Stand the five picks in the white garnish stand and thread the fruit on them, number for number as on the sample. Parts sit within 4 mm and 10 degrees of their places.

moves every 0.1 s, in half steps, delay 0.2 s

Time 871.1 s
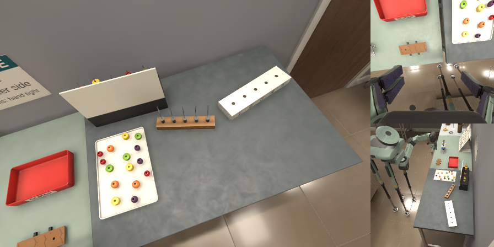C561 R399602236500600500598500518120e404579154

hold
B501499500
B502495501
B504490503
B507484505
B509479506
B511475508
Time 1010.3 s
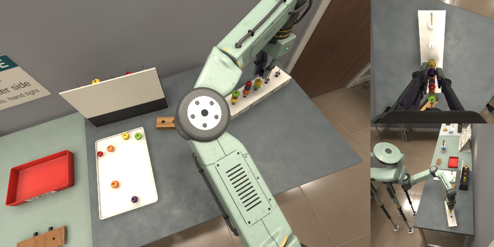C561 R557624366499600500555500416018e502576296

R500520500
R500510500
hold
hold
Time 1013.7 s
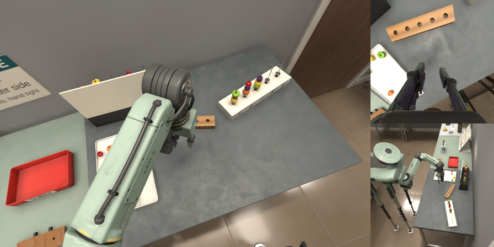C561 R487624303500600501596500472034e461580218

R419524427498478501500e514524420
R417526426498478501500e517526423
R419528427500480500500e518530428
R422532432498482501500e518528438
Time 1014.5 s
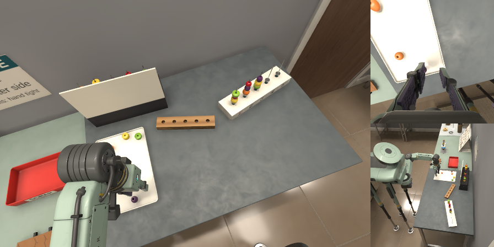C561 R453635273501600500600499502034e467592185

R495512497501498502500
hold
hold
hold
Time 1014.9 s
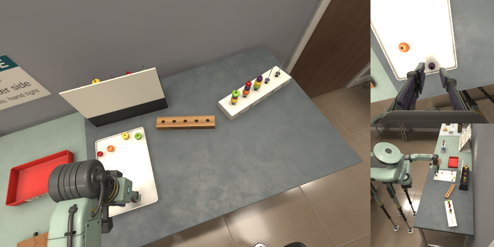C561 R448641268500600500600500505034e468596182

hold
R500510500
R498522501
R498534501
R501540502e499514498
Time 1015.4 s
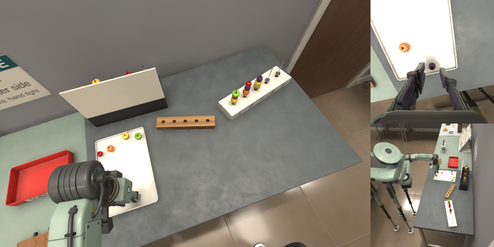C561 R448641268500600501600500506034e468596182

R500534500
R500522500
R500512500
R500504500
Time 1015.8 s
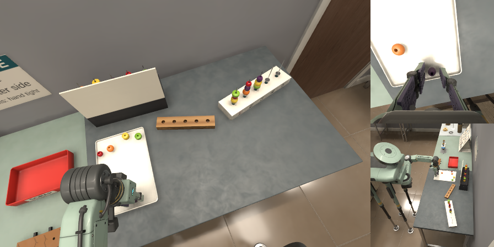C561 R448648269500600500600500506034e468599181

hold
hold
R500500500500500500481
hold
hold
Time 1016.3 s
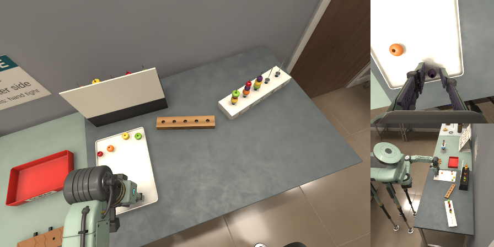C561 R448650269500600501600500506034e468600181

hold
hold
hold
R500492500
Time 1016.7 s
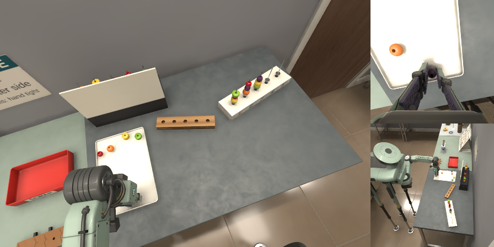C561 R448650269500600501600500506019e468600181

R500480500
R512472511498502501500
R534472529500506500500
R555472548500510500500e485474538
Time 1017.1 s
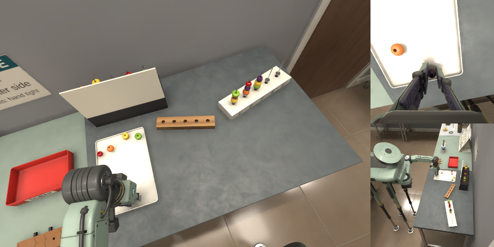C561 R448648269500600501600500506018e468599181

R571470563499514498500e480470554
R579470570499516498500e477470566
R583472571500518500500e478474570
R584470573502520499500e480474576
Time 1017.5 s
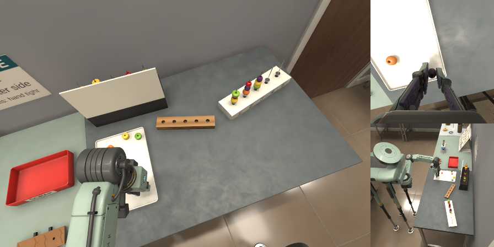C561 R458642278500600500600500499018e465594189

R583472571502520499500e484474581
R583472571502520499500e488474588
R580472571500522500500e490476591
R581472573502524499500e497476599
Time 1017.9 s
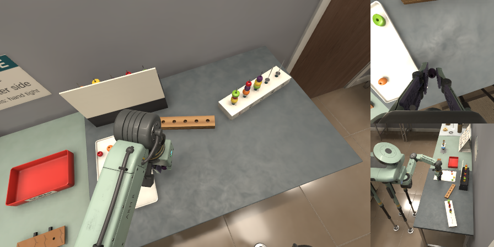C561 R475636293500600500599500485018e461588205

R584474573502524499500e503476597
R583474571502522499500e508476597
R582474570500524500500e515476599
R581474573500524500500e522478601
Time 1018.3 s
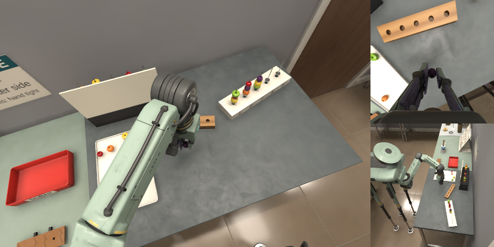C561 R493630308500600500595500469018e460583225

R583474574502524499500e528482602
R583474571502524499500e534484600
R584474573502526499500e541484599
R584476573502524499500e548486595
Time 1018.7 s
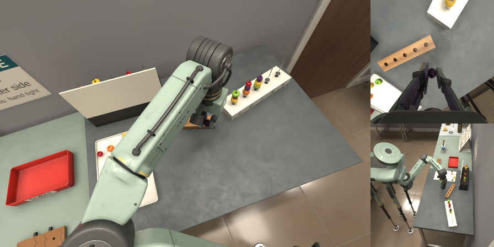C561 R510624323500600499588500453018e464578247

R584474573502524499500e554486593
R580476571503522500500e559488586
R580476571503522500500e565492584
R581478573503522500500e571494582
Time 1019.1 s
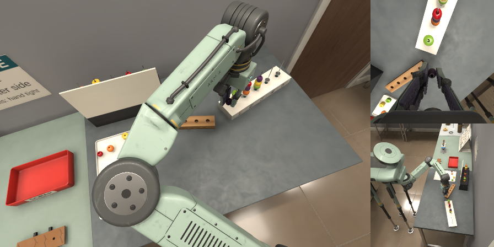C561 R528619338500600499579499438018e475574268

R581478573503522500500e577494579
R581478573501520502500e584494573
R581480573502518499500e590500571
R583482574502516499500e596504566
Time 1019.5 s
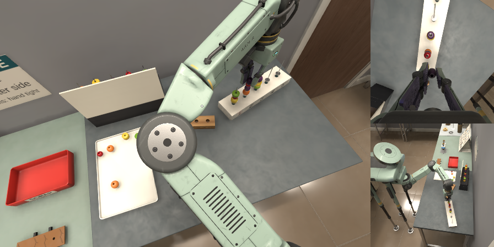C561 R545614354500600499568500426018e490573285

R580488571503514500500e598506559
R566496557503512500500e584508545
R543506539503508500500e554510528
R519510523503504500500e526508515
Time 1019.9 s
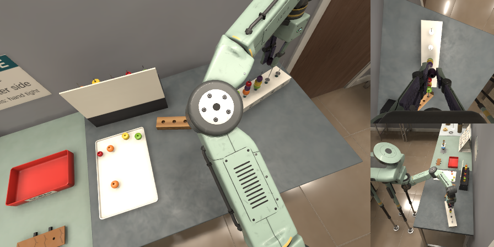C561 R563610369500600499558499419018e510573300

R505508509
R500502503
hold
hold
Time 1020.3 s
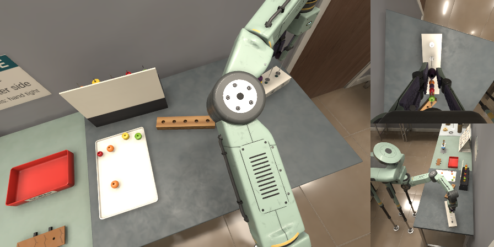C561 R569611374500600500555500416018e518575304

hold
R500514500
R498526501
R498536501
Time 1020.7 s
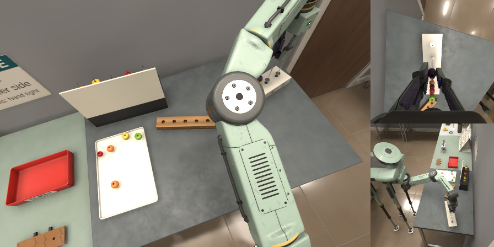C561 R569611374500600500555500416018e518575304

R500540500
R500548500
R500552500e486518502
R500558500e486520502
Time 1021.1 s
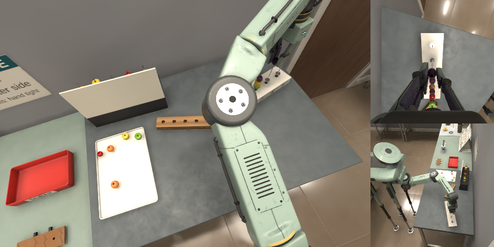C561 R569619374500600500555500416018e516578304

R500562500e484524503
R500558500e485526504
R500546500e490520503
R499532498
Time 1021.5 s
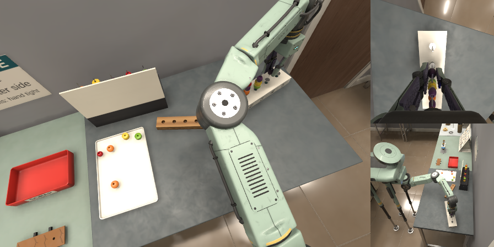C561 R569631374500600500555500416018e513583305

R498522501
R498510501
hold
hold
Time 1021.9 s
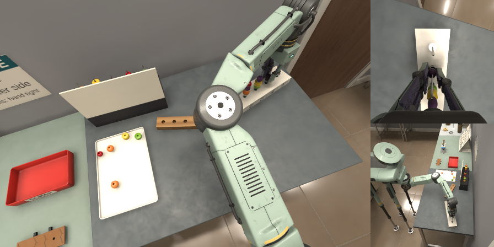C561 R568638375500600500555500416018e511586305

hold
R502500499500500500516
hold
R500500500
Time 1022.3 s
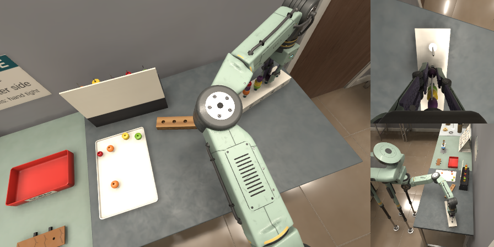C561 R568638375500600500555500416018e511587305

hold
hold
hold
R500492500
